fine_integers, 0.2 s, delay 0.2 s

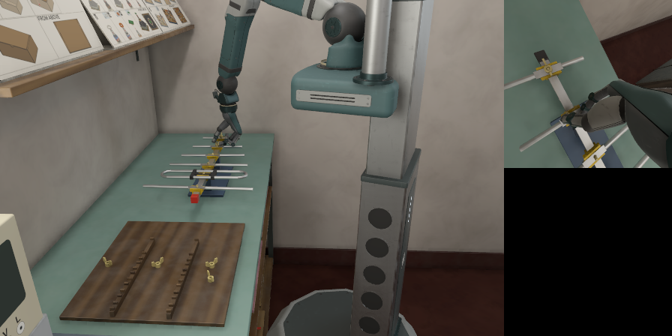R 543 -123 94, 45 40 -80, -60 -53 -60, 4, tips 46 25 124, 23 45 118, 6 44 74. Base. Camera -258 1147 623, 43 -82 -39, -89 -46 -3
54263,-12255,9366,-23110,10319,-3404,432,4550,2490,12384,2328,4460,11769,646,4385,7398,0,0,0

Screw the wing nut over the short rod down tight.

54694,-12377,9452,-23424,9407,-3130,0,4344,4519,11841,1952,3685,11354,568,4391,7414,17,0,3
